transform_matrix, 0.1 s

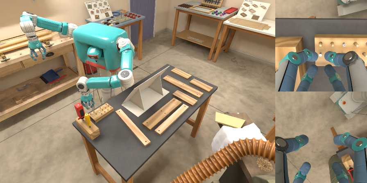R 438 -201 415, 0 0 -100, 0 100 0, 57, tips 0 -36 123, 35 0 123, 0 35 123, -35 0 123. L 444 192 118, 0 1 -100, -86 -52 -1, 20, tips 0 17 123, 16 0 123, 0 -17 123, -17 0 123. Base. Camera 1053 946 1033, -66 -37 -65, -49 87 1
right matrix: -1.000 0.000 -0.002 0.438 0.000 1.000 0.000 -0.201 0.002 0.000 -1.000 0.415; gripper: 0.057; thumb: 0.000 -0.036 0.123; index: 0.035 0.000 0.123; middle: 0.000 0.035 0.123; ring: -0.035 0.000 0.123
left matrix: 0.516 -0.857 -0.001 0.444 -0.857 -0.516 0.012 0.192 -0.011 -0.006 -1.000 0.118; gripper: 0.020; thumb: 0.000 0.017 0.123; index: 0.016 0.000 0.123; middle: 0.000 -0.017 0.123; ring: -0.017 0.000 0.123
base: 0.000 0.000 0.000

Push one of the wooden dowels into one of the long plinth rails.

right matrix: -1.000 0.000 -0.001 0.439 0.000 1.000 0.000 -0.201 0.001 0.000 -1.000 0.415; gripper: 0.058; index: 0.036 0.000 0.123; middle: 0.000 0.036 0.123; ring: -0.036 0.000 0.123
left matrix: 0.516 -0.857 -0.001 0.444 -0.857 -0.516 0.012 0.192 -0.011 -0.006 -1.000 0.113; index: 0.017 0.000 0.123; ring: -0.016 0.000 0.123
